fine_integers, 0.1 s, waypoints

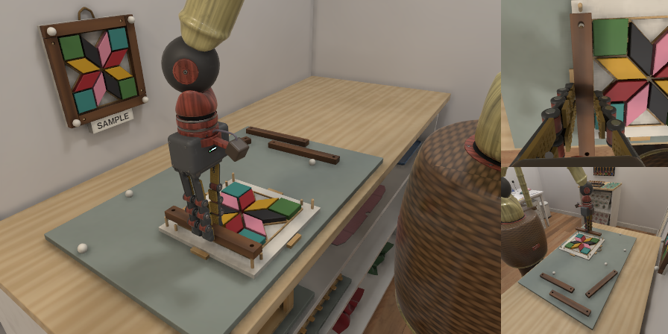R 439 313 84, 0 -1 -100, 7 -100 1, 24. Base. Camera 17 668 477, 59 -66 -46, -76 -65 -4
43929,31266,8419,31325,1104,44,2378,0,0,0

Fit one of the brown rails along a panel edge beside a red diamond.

43944,31276,8066,31361,938,44,0,-4,-7,1
